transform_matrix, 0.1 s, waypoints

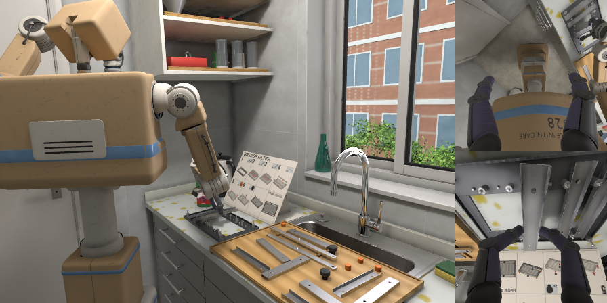R 385 -354 67, 13 -26 -96, 89 46 0, 23, tips 0 -20 145, 0 20 146. L 284 14 504, 0 0 -100, 0 -100 0, 126, tips 0 75 146, 0 -74 147. Base. Camera -894 -419 552, 99 1 -17, 0 -100 -4
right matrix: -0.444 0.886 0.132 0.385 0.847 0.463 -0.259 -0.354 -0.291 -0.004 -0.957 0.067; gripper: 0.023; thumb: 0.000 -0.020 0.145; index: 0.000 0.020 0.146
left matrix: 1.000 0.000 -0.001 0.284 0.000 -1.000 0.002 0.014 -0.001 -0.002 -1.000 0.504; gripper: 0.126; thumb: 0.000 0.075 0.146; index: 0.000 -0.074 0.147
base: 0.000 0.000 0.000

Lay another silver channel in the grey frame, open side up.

right matrix: -0.501 0.851 0.158 0.405 0.814 0.525 -0.250 -0.344 -0.296 0.003 -0.955 0.063; gripper: 0.009; thumb: 0.000 0.003 0.135; index: 0.000 -0.014 0.129
left matrix: 1.000 0.000 -0.001 0.284 0.000 -1.000 0.001 0.014 -0.001 -0.001 -1.000 0.504
